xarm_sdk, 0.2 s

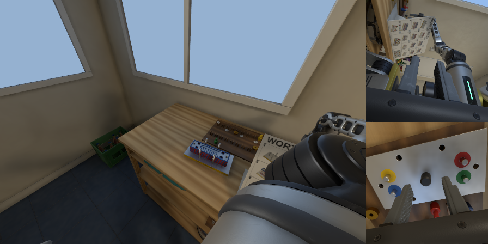R -1 -733 848, -1 5 -100, -22 97 5, 45. L 302 102 1000, -32 -95 0, -1 0 100, 25. Base. Camera 105 -59 1327, 60 -54 -59, -67 -75 0
right.set_servo_cartesian([-1.0, -733.3, 848.4, 177.1, 0.1, -167.3])
right.set_gripper_position(351)
left.set_servo_cartesian([301.6, 102.1, 999.9, 90.0, -0.4, -18.4])
left.set_gripper_position(191)
base.move(0.0, 0.0, 0.0)

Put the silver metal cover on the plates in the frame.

right.set_servo_cartesian([-1.0, -733.4, 827.4, 177.0, 0.1, -167.4])
left.set_servo_cartesian([301.5, 102.3, 999.8, 90.0, -0.4, -18.4])
